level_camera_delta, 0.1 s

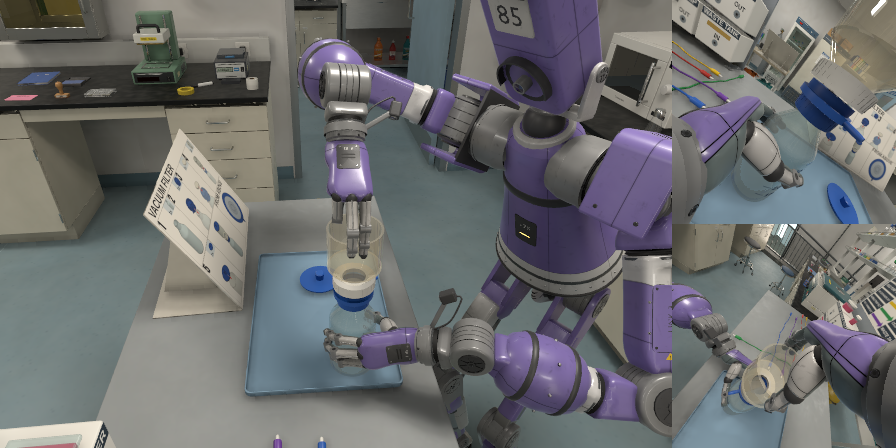R 29 403 584, -1 100 -1, 4 -1 -100, 84, tips 15 -1 125, 24 98 126, 6 97 125, -10 43 56. L 25 619 588, -54 34 77, 82 0 57, 77, tips 15 0 124, 21 -92 125, 4 -93 125, -13 -93 121. Base. Camera 712, 0 56 83, 100 0 0

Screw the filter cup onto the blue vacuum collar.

R500505500500500500485t501527500i499486502m500486500r500500500 L500500500500500500485t502466498i499518500m500511500r500505500 B500500500
